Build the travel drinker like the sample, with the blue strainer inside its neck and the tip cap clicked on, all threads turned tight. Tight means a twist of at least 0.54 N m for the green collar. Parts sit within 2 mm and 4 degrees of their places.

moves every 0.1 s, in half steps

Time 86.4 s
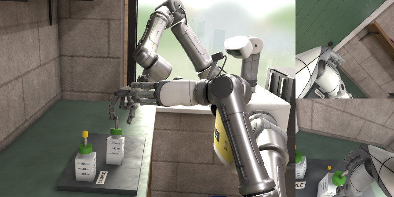C517 R482605533483597480413495550053t513516634i526585636m507586636r489543572e527511600 L509555469458514589589491544104t509510633i525388635m507387635r489387631e574615388

R520512525493482508500
R514514514495486507500
R506514508497490505500e502500506
hold
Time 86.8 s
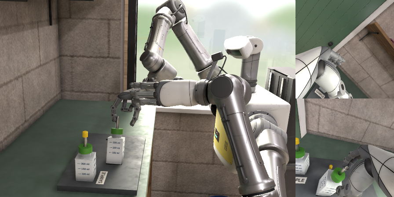C517 R484608535481595475409493541054t513516634i526585636m507586636r489543572e529510605 L509555468457514589589491544104t509510633i525388635m507387635r489387631e574615388

R504500502
hold
hold
hold
R491500505498498494500
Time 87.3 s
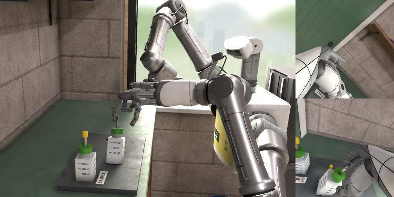C517 R484608535481595475409493541054t513516634i526585636m507586636r489543572e529510605 L509555468457514589589491544104t509510633i525388635m507387635r489387631e574615388

R479502506496498488500
R472504509495498484500
R472504509495496481500
R479508506497498487500
